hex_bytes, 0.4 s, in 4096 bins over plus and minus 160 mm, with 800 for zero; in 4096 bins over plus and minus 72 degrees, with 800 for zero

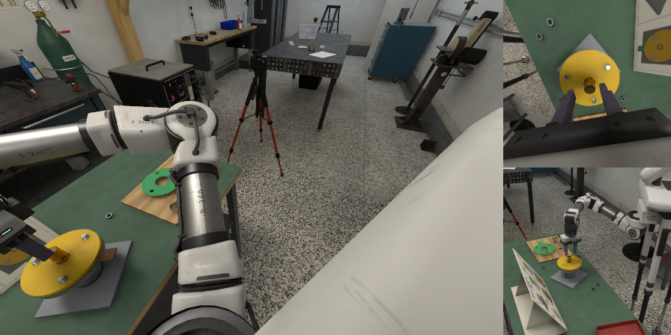R -443 387 168, 0 100 0, -93 0 38, 45. Base. Camera 574, 0 68 73, 100 0 0

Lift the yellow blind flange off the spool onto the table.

7B78207EF8028067FC96B800800800
